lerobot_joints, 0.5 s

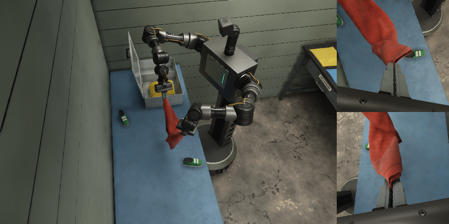R joints 109 28 -98 114 -53 5 100, 514 -42 454, 18 50 -85, 98 -18 11, 3. L joints 121 34 -119 89 -65 42 2, 553 233 470, -12 -34 -93, -55 81 -22, 2. Torso joints 875. Base. Camera 1086 885 1772, -33 -51 -80, -84 54 0
{"right_j1.pos": 108.7, "right_j2.pos": 28.4, "right_j3.pos": -97.7, "right_j4.pos": 114.2, "right_j5.pos": -53.2, "right_j6.pos": 5.0, "right_j7.pos": 99.8, "right_grip.pos": 3, "left_j1.pos": 120.7, "left_j2.pos": 33.8, "left_j3.pos": -118.7, "left_j4.pos": 89.0, "left_j5.pos": -65.3, "left_j6.pos": 42.4, "left_j7.pos": 1.8, "left_grip.pos": 1, "t1.pos": 874.8, "forward.pos": 0.0, "left.pos": 0.0, "turn_left.pos": 0.0}

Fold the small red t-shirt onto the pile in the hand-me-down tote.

{"right_j1.pos": 120.6, "right_j2.pos": 19.9, "right_j3.pos": -98.8, "right_j4.pos": 106.8, "right_j5.pos": -63.8, "right_j6.pos": 16.3, "right_j7.pos": 100.8, "right_grip.pos": 5, "left_j1.pos": 113.4, "left_j2.pos": 38.3, "left_j3.pos": -114.7, "left_j4.pos": 91.6, "left_j5.pos": -62.8, "left_j6.pos": 36.7, "left_j7.pos": 18.3, "left_grip.pos": 0, "t1.pos": 874.3, "forward.pos": 0.0, "left.pos": 0.0, "turn_left.pos": 0.0}
